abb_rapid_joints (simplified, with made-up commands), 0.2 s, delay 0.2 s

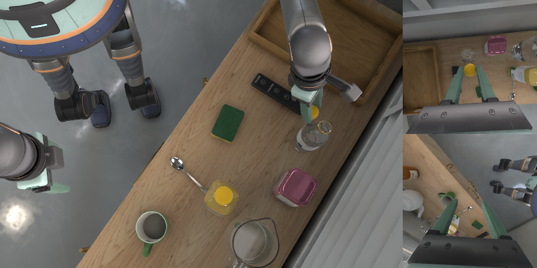R joints 119 -8 -106 47 -56 96 142, 491 39 349, -1 0 -100, -100 0 1, 59. L joints 77 80 -61 89 72 -93 -130, 448 556 260, 25 23 -94, 71 -71 1, 30. Torso joints 378. Camera 624 279 1039, -21 4 -98, 19 98 0
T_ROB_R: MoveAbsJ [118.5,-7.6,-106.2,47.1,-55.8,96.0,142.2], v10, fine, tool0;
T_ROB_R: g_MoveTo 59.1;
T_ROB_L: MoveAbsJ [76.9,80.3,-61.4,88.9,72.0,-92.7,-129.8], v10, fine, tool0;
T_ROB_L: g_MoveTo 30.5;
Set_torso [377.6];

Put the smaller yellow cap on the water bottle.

T_ROB_L: MoveAbsJ [76.3,81.1,-61.1,85.6,72.8,-90.0,-137.7], v80, fine, tool0;
T_ROB_L: g_MoveTo 0.0;
